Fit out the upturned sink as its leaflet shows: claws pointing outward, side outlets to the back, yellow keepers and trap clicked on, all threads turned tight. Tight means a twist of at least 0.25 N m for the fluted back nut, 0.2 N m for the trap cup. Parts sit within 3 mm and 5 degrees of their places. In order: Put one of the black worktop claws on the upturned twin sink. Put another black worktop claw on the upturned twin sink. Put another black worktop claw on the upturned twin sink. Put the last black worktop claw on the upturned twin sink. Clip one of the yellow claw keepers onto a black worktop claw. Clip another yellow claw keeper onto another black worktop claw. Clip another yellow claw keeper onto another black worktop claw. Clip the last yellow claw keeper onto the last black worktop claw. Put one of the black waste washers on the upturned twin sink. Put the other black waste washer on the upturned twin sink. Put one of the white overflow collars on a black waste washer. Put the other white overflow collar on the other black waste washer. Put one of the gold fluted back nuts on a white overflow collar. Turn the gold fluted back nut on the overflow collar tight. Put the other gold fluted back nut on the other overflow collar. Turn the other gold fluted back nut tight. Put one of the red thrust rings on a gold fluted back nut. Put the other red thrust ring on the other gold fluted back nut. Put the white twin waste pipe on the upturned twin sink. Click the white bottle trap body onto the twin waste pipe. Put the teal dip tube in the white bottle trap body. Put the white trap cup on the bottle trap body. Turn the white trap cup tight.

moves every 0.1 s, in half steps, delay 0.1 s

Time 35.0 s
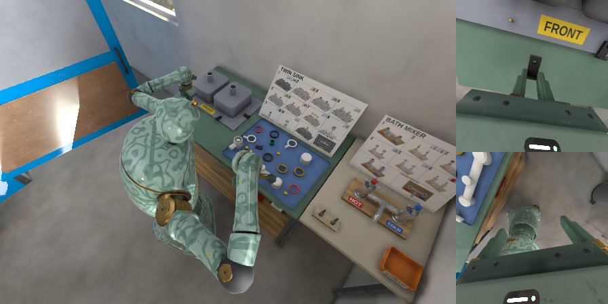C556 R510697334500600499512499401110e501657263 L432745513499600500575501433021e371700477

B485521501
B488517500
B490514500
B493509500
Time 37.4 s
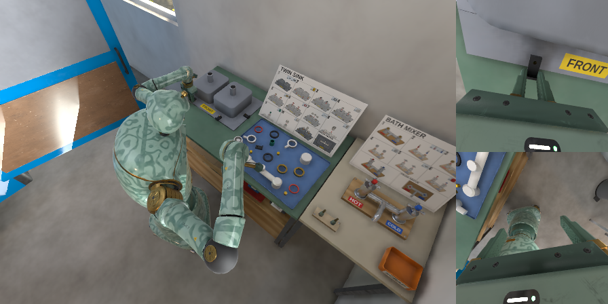C556 R502698344500600499512499401110e492657274 L431758532499600501575501434021e369708495

L500508500
L500520500e501518494
L500520500e504520495
L502514501
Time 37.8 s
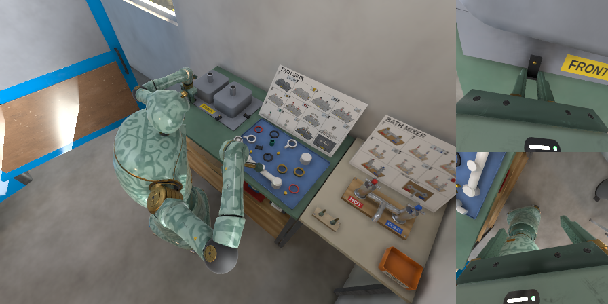C556 R502698344500600499512499401110e492657274 L431761532499600501575501434021e369710494

hold
hold
L499502502
hold
L500500500
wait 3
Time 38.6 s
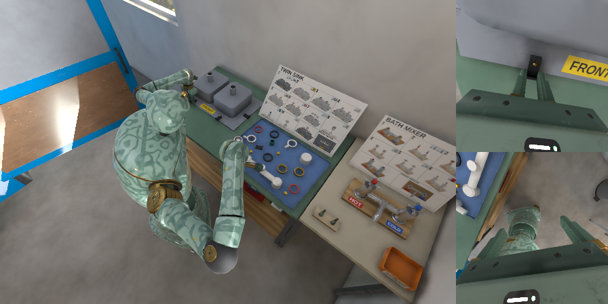C556 R502698343500600499512499401110e492657274 L431762532499600501575501434021e370711494

L500500500500500500511
hold
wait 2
L500498500
L500486500
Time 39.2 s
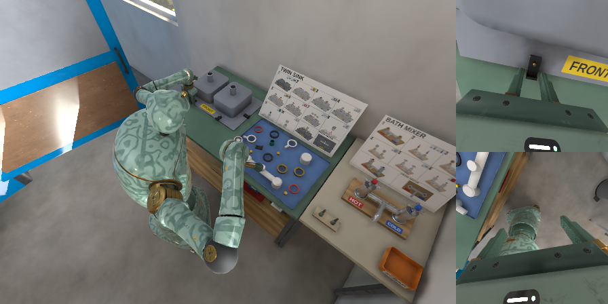C556 R502698344500600499512499401110e492657274 L431762532499600501575501434032e370711494

L500468500
L525450489500506500500e510470522
L556438473500516500500e527462541
Re498498499 L582440461500522500500e544456553
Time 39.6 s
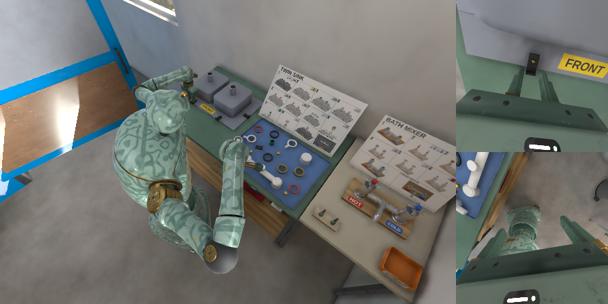C556 R502697344500600499512499401110e491657274 L435754531500600501572501431032e372705499

L594448453500526500500e559454558
L599452448500528500500e574462558
L599452447500528500503e582464556
L597458441498528499500e596468551
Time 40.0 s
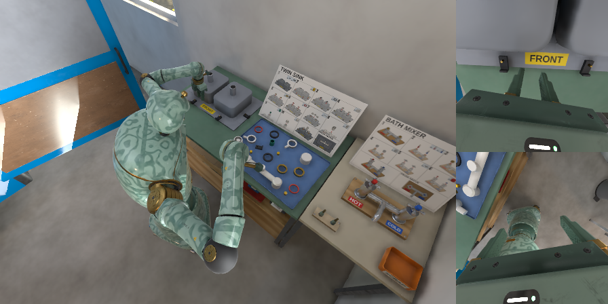C556 R502698344500600499512499401110e491657274 L456742520499600502558502418032e387696511

L597466437498528499500e601472544
L598480435500528500500
L599490429500530500500
L595498427500530500500
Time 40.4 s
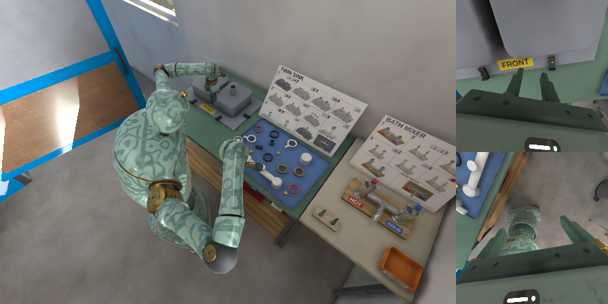C556 R502697344500600499512499401110e491657274 L475736508499600501541502409035e404691518

L594498424498532499500
L594502420498532499500
L591504417499530497500
L587514417501530498500e618482477
